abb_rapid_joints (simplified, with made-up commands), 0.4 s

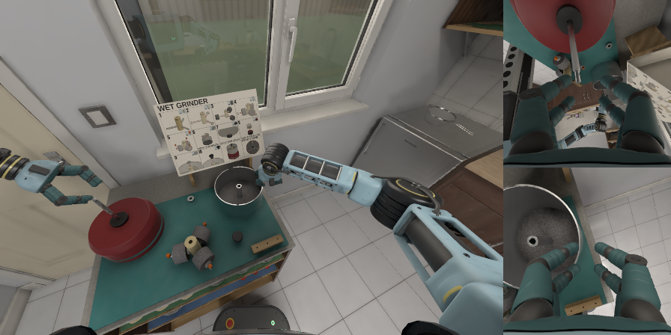R joints 66 24 -81 85 -130 77 -31, 569 -69 1002, 36 1 -93, 5 -100 1, 21, tips 19 -19 131, 19 18 131, -19 18 131, -19 -18 131. L joints 94 85 -99 70 -50 89 -24, 431 483 1131, 11 -61 -79, 98 -6 18, 39, tips 19 26 131, 19 -29 132, -19 -27 131, -19 27 131. Torso joints 844. Base. Camera 133 2 1544, 68 -1 -73, -1 -100 0
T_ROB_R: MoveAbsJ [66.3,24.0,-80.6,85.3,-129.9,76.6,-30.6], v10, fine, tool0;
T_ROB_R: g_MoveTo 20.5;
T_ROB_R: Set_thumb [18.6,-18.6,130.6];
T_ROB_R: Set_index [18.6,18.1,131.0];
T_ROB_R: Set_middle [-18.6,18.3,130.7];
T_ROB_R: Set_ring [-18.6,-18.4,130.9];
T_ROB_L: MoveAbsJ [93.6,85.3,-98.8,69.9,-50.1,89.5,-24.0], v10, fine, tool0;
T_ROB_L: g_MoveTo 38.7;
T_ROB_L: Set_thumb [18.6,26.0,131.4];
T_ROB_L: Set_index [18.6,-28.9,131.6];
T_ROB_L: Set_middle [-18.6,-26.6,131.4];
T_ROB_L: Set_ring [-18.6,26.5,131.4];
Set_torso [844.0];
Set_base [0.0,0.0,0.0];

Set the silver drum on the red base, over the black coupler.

T_ROB_R: MoveAbsJ [65.2,18.1,-82.2,75.8,-134.2,70.6,-30.5], v100, fine, tool0;
T_ROB_R: g_MoveTo 20.4;
T_ROB_R: Set_thumb [18.6,-19.4,130.6];
T_ROB_R: Set_index [18.6,18.3,131.1];
T_ROB_R: Set_middle [-18.6,18.6,130.8];
T_ROB_L: MoveAbsJ [103.4,87.0,-87.1,92.2,-60.9,90.9,-14.9], v300, fine, tool0;
T_ROB_L: g_MoveTo 19.6;
T_ROB_L: Set_thumb [18.6,16.5,130.3];
T_ROB_L: Set_index [18.6,-18.0,130.6];
T_ROB_L: Set_middle [-18.6,-15.2,130.4];
T_ROB_L: Set_ring [-18.6,15.1,130.4];
Set_base [0.1,-0.1,0.0];
